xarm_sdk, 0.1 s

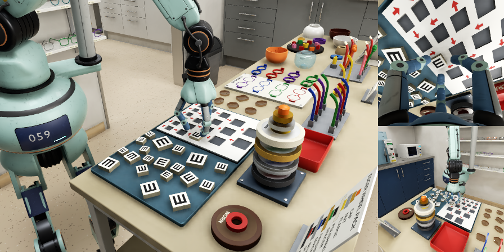R 334 362 45, 0 0 -100, 68 74 0, 46, tips 0 -32 146, 27 15 147, -27 16 147. Base. Camera 905 -59 485, -70 48 -52, 57 82 -2
arm.set_servo_cartesian([333.9, 361.7, 45.2, -179.8, 0.1, 137.5])
arm.set_gripper_position(276)
arm.move_thumb(0.0, -31.5, 146.3)
arm.move_index(26.5, 15.2, 146.6)
arm.move_middle(-27.0, 15.6, 146.8)
base.move(0.0, 0.0, 0.0)

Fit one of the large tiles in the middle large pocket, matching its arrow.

arm.set_servo_cartesian([341.6, 346.5, 58.2, -179.7, 0.1, 137.5])
arm.set_gripper_position(302)
arm.move_thumb(0.0, -33.1, 146.3)
arm.move_index(29.0, 16.8, 146.5)
arm.move_middle(-28.8, 16.5, 146.8)
base.move(-0.1, -0.2, 0.0)
